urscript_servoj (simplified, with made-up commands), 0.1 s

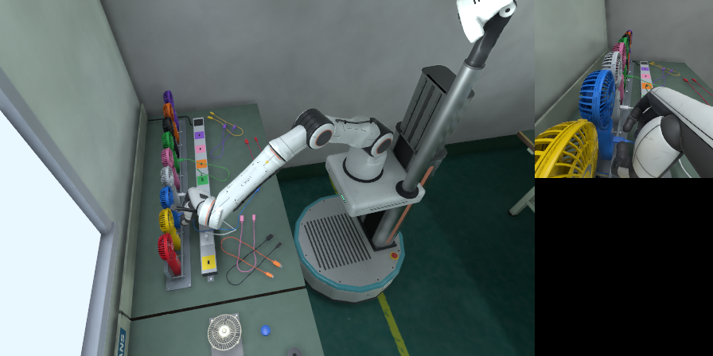R joints -17 52 69 148 -78 1, 830 35 88, 53 -13 -84, -23 -97 1, 9, tips 24 46 154, 25 90 157, 9 62 102, -14 58 89, -31 57 80. Torso joints 479. Base. Camera 669 787 1137, -15 -62 -77, -97 24 -1
servoj([-0.3029, 0.9136, 1.1989, 2.5810, -1.3684, 0.0135])
rq_move(239)
set_thumb([0.024, 0.046, 0.154])
set_index([0.025, 0.090, 0.157])
set_middle([0.009, 0.062, 0.102])
set_ring([-0.014, 0.058, 0.089])
set_little([-0.031, 0.057, 0.080])
set_torso([0.479])
set_base([0.000, 0.000, 0.0000])

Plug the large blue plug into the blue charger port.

servoj([-0.3228, 0.8101, 1.3304, 2.5803, -1.3691, 0.0459])
set_thumb([0.024, 0.046, 0.155])
set_index([0.025, 0.088, 0.156])
set_middle([0.009, 0.062, 0.105])
set_ring([-0.014, 0.058, 0.092])
set_little([-0.030, 0.057, 0.082])
